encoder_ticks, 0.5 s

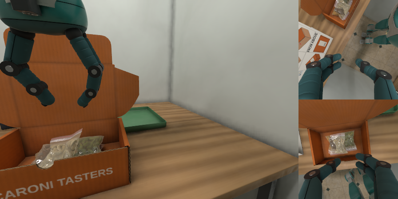R joints 139 58 -98 127 -78 77 34, 396 -98 174, 19 -11 -98, -50 -87 0, 36, tips 0 -27 145, 12 26 147, -12 26 147. L joints 114 84 -55 112 -58 102 -116, 406 214 309, -1 -17 -98, -100 -1 1, 34, tips 0 26 146, 12 -25 147, -12 -25 147. Torso joints 418. Base. Head -44 11. Camera 168 -65 205, 71 -68 -20, -69 -72 0
3626,2710,936,3497,1155,2923,2431,36,0,-27,145,12,26,147,-12,26,147,3342,3001,1427,3324,1385,3204,725,34,0,26,146,12,-25,147,-12,-25,147,418,0,0,2048,1552,2176

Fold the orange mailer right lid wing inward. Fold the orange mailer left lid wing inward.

3626,2708,935,3495,1154,2923,2431,36,0,-27,146,12,26,147,-12,26,147,3341,3001,1426,3322,1383,3203,723,34,0,26,146,12,-25,147,-12,-25,147,418,-39,76,1900,1553,2176
